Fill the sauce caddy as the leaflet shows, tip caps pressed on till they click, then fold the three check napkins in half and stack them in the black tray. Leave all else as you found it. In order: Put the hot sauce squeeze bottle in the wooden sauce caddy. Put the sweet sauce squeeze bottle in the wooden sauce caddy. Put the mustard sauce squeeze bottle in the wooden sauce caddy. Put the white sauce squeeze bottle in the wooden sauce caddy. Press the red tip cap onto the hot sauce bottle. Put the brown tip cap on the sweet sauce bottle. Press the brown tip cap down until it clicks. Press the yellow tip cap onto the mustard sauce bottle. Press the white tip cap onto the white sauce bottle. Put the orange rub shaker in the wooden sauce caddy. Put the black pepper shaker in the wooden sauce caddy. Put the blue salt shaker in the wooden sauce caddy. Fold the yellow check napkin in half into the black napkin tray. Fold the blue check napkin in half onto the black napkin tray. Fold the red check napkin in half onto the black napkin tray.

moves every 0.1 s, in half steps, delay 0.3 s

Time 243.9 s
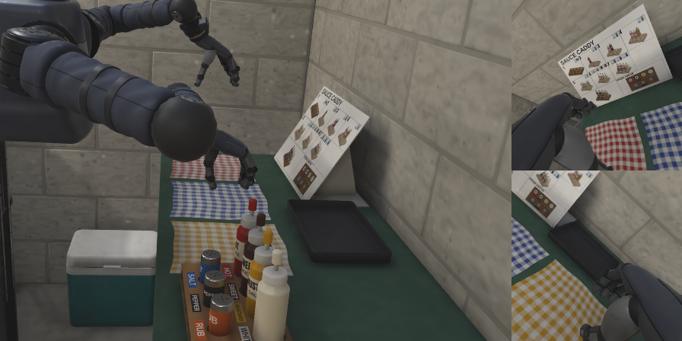C520 R498610542506600506594492533050t515515625i521580626m504579625r487580622l472582610e482556450 L484577655500600500411500455096t515512623i521394624m504394625r487393622l472396602e396545689

R498502496499502502500
hold
hold
R502504497i500499500m500499500r500499500 L501506488500502500500t500499500i500501500m500502500r500502500l500501501
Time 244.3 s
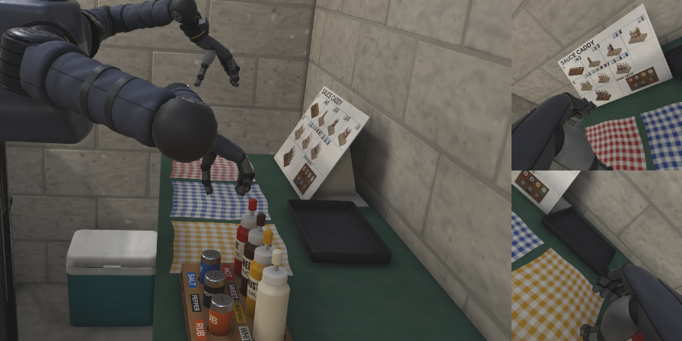C520 R497611538503600501596497527050t515515625i521580626m504579625r487580622l472582610e483556450 L484577655500600500411500455096t515512623i521394624m504394625r487393622l472396602e396545689

R502508494l500499500 L503516477500506500500t500490501i500510501m500510500r500510500l500507504
R503514492 L504524465500510500500t500488501i500513501m500512500r500512500l500508504
R506518492 L508532455498512499500t500485501i500513501m500512500r500512500l501508504
R507522491 L509540441498514499500t500487500i500512500m500512500r500512500l501508503
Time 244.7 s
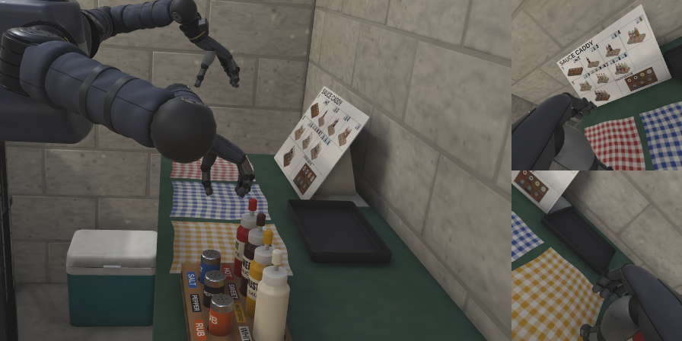C520 R497612538503600501596497527049t515515625i521579626m504579625r487579622l472582610e482556450 L484577653500600500410500456096t515511623i521396625m504395625r488395622l472397603e397545689

R507526488 L510546432498516499500t500488500i500511500m500512500r500512500l500508503
R508528486498498499500 L511550425498518499500t500490500i500510500m500512500r500512500l500509502
R508528486 L511550425498518499500t500491500i500503500m500502500r500505500l500508501
R510528487 L511552425498518499500t500499500i500502500m500502500r500502500l500503500
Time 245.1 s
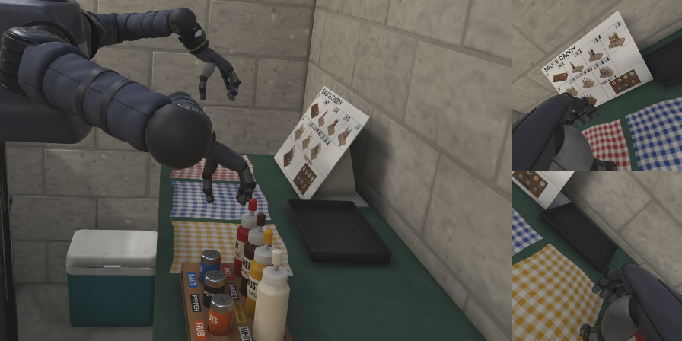C520 R498616536502600501596497527049t515515625i521579626m504579625r487579622l472581610e481558448 L486585642501600499406500465065t515493624i521414626m504412625r488412622l473408608e402549688

R509528489 L511550427497518498500t500494499i500505499m500503499r500502500l500504500
R507528488 L510550426497518498500t501482497i500512498m500508499r500502500
R507528488 L510550426498518499500t500497500i500502500m500501500
R507528488 L511550425498520499500t500506501i500496501m500499501e549548470
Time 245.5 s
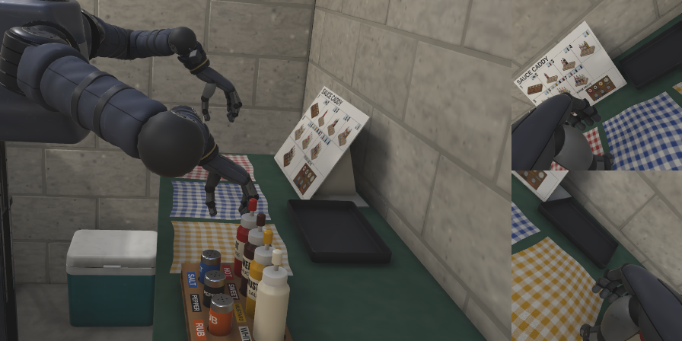C520 R500622533503600500596497528049t515515625i521579626m504579625r487579622l472581610e478561446 L488596626501600498403501478051t515485624i521420626m504419625r488419622l473416609e413560686

R507530488500498500500 L513550426498520499500t499511501
R507530488 L511552427498518499500
R504530488 L510554429498516499500
R503528490 L510556432498512499500
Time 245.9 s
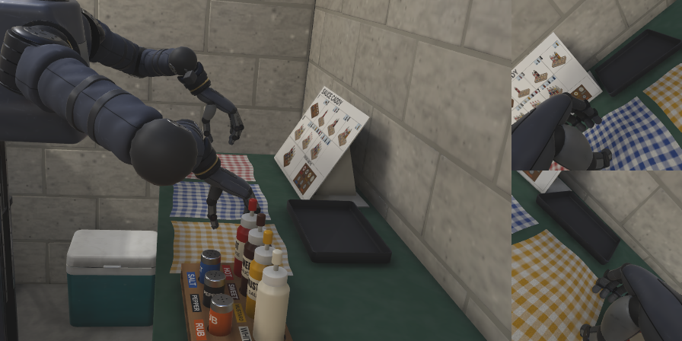C520 R502628531503600500596497528049t515515625i521579626m504579625r487579622l472581610e476563444 L491607610502600496400502492044t515481624i521423625m504421625r488421622l473419610e424571680

R505530491e497504498 L512558436
R503530492 L514562437498502499500
R503530492 L513564439
R501532493 L513566439
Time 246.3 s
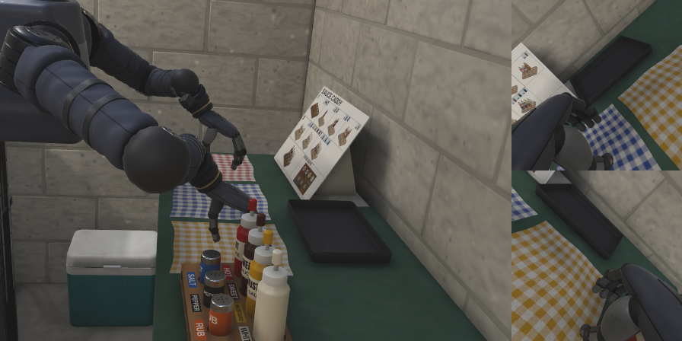C520 R503635528503600500596497529049t515515625i521579626m504579625r487579622l472581610e474566442 L493619595502600495400502502048t515485624i521422626m504421626r488421622l473419610e432582672

R502530494 L513566442e521542448
R501528496 L511562450e515534456
R501526498 L508558461e509528463
R500522500 L505550478
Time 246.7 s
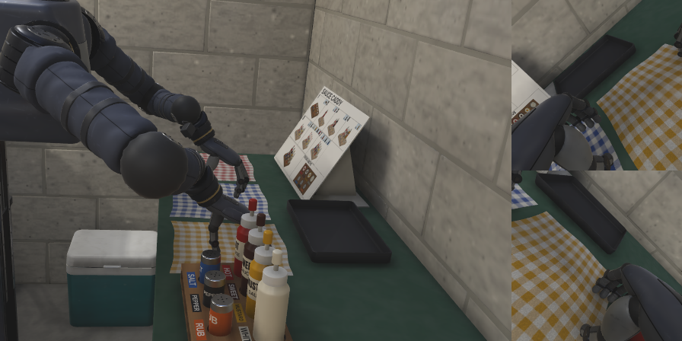C520 R503642527503600500596497529049t515515625i521579626m504579625r487579622l472581610e473568442 L496633582502600494400502502048t515485624i521422626m504421626r488421622l473419610e438594661

R499516502 L501542493
R499510502 L500530500
L498518499
R500502500 L500506500
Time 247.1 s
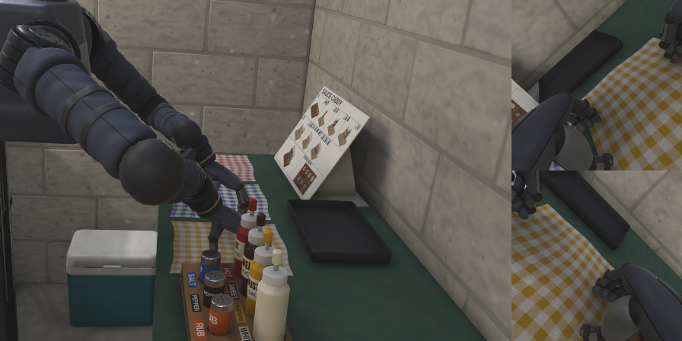C520 R504647526503600500596497529049t515515625i521579626m504579625r487579622l472581610e473570443 L498645575502600494400502502048t515485624i521422626m504421626r488421622l473419610e440600653

hold
hold
hold
R500502500t501501500 L500502500
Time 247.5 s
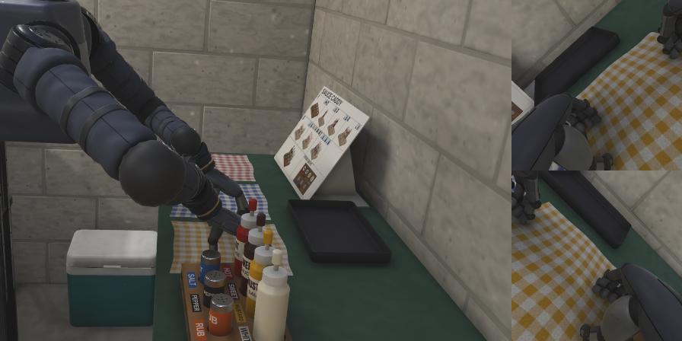C520 R503648526503600500596497529049t515515625i521579626m504579625r487579622l472581610e473571443 L498648574502600494400502502048t515485624i521422626m504421626r488421622l473419610e438601652

R500504500 L500504500
L500506500
R500506500
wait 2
Rt501503500i500498500m500499500r500494500l500493500 Lt501496500i500503499m500501499r500506500l500506500
Rt501510499i500494499m501497499 Lt501489499i500506499m500503499
Rt501504500i500497500m500499500l501496499 Lt501482498i500509499m500505499
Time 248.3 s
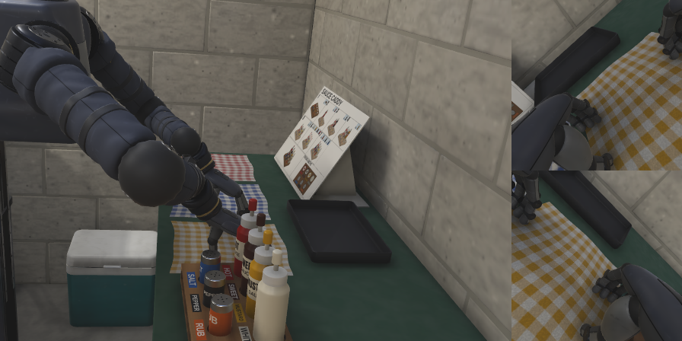C520 R503648526503600500596497529049t514515624i521579626m504579625r487579622l472581610e473571443 L498648574502600494400503502048t515485624i521422626m504421625r488421622l473419610e438601652

Rt501513498i500494499m500497499r500497499l501498500 Lt502481497i500508499m500505499r500502500l500502500
Rt501500500i500499500m500498500r500502500l500502500 Lt501488498m500504500r500503500l500503500
Rt501506500i500498500m500499500r500498500l500498500 Lt500510502i500495501m500500501r500498500l500498500
Rt501500500i500502500m500499500r500502500l500502500 Lt499513503
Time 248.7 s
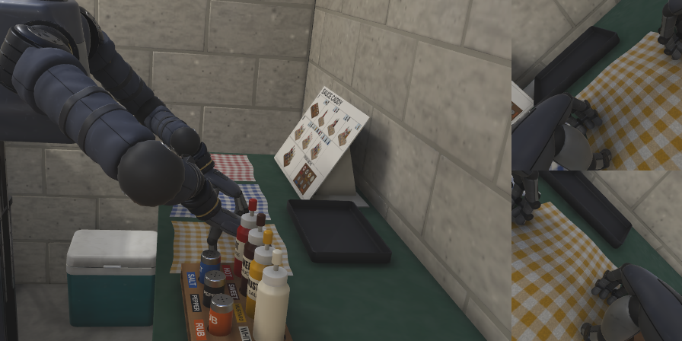C520 R503648526502600500596498529044t514517624i521575625m504577625r488573622l473575609e473571443 L497648574502600494400502502033t515476623i521429625m504425624r488427622l473425610e438602652

R501504498t501507499i500498500r500496500l500496500 L499502502t499509502i500497501m500500502r500499500l500499500
Rt501504500i500499500m500497500r500501500l500501500 Lt499508501
Rt501510499i500496500m500499500r500497500l500497500 Lt499508501
Rt502521496i500491498m500496499r500497500l500497500 Lt499507501
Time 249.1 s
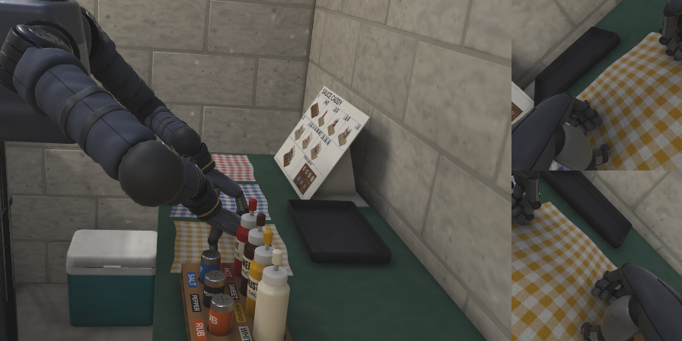C520 R503648526502600500596498529042t514517624i521573625m504575625r487573622l473575609e473571443 L498648574503600494400503502031t516473623i521427625m504427625r488426622l473424610e438602652

Rt500502500i500501500m500500501r500498500l500498500 Lt500503501m500501500r500503500l500503500
Rt500503500i500498500m500497500r500496500l500496500 Lt500494499i500504499m500503499r500506500l500506500
Rt500506499i500495500m500496500r500495500l500495500 Lt501486497i500508499m500504499r500506500
Ri500493499 Lt501481495i500509498m500506498l500504500
